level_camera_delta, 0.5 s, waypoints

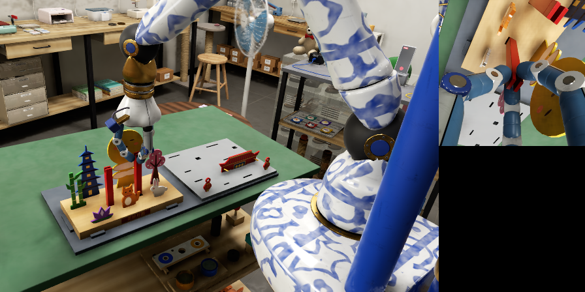R -144 415 706, -3 100 4, -62 -5 78, 9, tips 0 -9 146, 13 7 147, -12 7 147. Base. Camera 1334, 4 47 88, 100 -9 0

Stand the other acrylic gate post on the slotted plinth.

R501505500500505500491t500506497i487495494m514496493 B500500500
